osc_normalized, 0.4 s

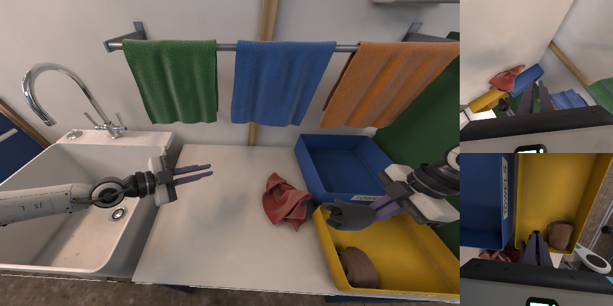R 328 -389 911, -2 15 -99, -100 5 3, 5. L 470 75 955, 50 -81 -32, 81 30 50, 13. Base. Head 0 45. Camera 151 0 1357, 71 0 -71, 0 -100 0

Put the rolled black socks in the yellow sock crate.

[-0.052, -0.208, -0.244, 0.007, 0.044, -0.003, 0.91, 0.000, 0.000, 0.000, 0.000, 0.000, 0.000, 0.80, 0.000, 0.000, 0.000, 0.000, 0.000]
